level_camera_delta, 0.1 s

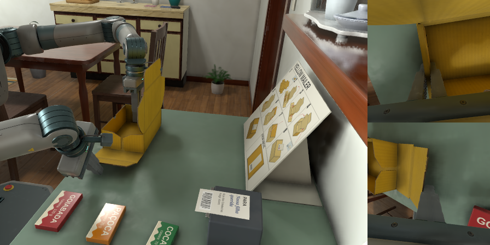R -221 517 713, 10 82 57, -15 57 -80, 0. L -157 519 1050, 0 100 -4, -18 -4 -98, 9. Base. Camera 541, 2 45 89, 100 -4 0

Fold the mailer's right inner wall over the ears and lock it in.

R505501524500500500501 L500509497505500500496 B500500501
